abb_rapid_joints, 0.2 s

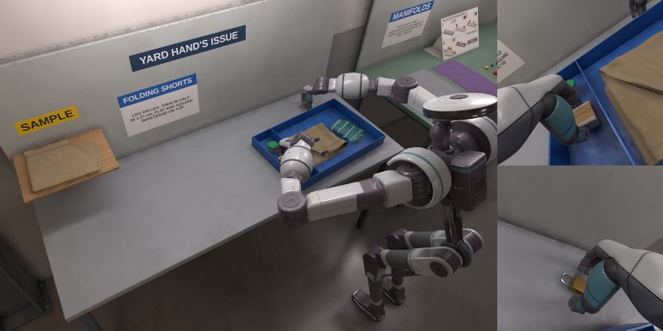R joints 110 23 -94 61 -131 66 -104, 1005 -147 851, 3 -1 -100, 91 -42 3, 66, tips 22 15 153, 30 101 155, 6 101 155. L joints 93 65 -76 119 44 -65 60, 700 281 869, 1 0 -100, -100 1 -1, 45, tips 21 -23 153, 30 -89 154, 6 -89 155. Torso joints 420. Base. Camera -302 1318 2328, 54 -42 -73, -59 -80 2
T_ROB_R: MoveAbsJ [110.3,22.5,-94.5,61.2,-131.2,65.7,-103.9], vmax, fine, tool0;
T_ROB_R: g_MoveTo 65.8;
T_ROB_R: Set_thumb [21.7,14.8,152.7];
T_ROB_R: Set_index [30.2,100.8,154.6];
T_ROB_R: Set_middle [6.0,101.2,154.8];
T_ROB_L: MoveAbsJ [92.8,65.4,-76.4,118.6,44.2,-64.5,60.0], vmax, fine, tool0;
T_ROB_L: g_MoveTo 45.4;
T_ROB_L: Set_thumb [21.0,-23.0,153.1];
T_ROB_L: Set_index [29.9,-88.7,154.3];
T_ROB_L: Set_middle [6.1,-88.8,154.7];
Set_torso [419.9];
Set_base [0.0,0.0,0.0];

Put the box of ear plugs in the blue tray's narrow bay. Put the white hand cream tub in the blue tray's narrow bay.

T_ROB_R: g_MoveTo 66.5;
T_ROB_R: Set_thumb [21.7,14.0,152.7];
T_ROB_R: Set_index [30.2,101.0,154.6];
T_ROB_R: Set_middle [6.0,100.5,154.8];
T_ROB_L: MoveAbsJ [92.4,65.3,-76.5,118.5,43.7,-64.2,60.2], vmax, fine, tool0;
T_ROB_L: g_MoveTo 31.0;
T_ROB_L: Set_thumb [21.0,-30.9,152.2];
T_ROB_L: Set_index [29.9,-84.2,153.5];
T_ROB_L: Set_middle [6.2,-85.6,153.9];
